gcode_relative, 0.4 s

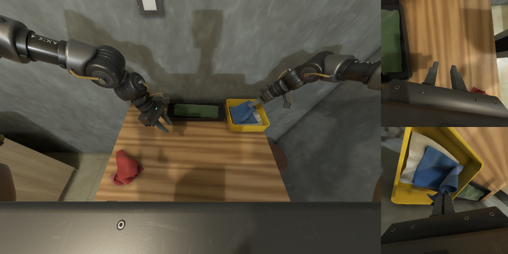R 612 -323 107, 12 50 -86, -70 65 28, 3. L 438 98 155, -9 -42 -90, -94 32 -6, 30. Base. Head 0 55. Camera 122 0 603, 57 0 -82, 0 -100 0

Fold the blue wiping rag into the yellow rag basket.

T1 G91 G1 X-0.8 Y-5.2 Z-5.4 A2.0 B1.1 C-2.0 S0.0
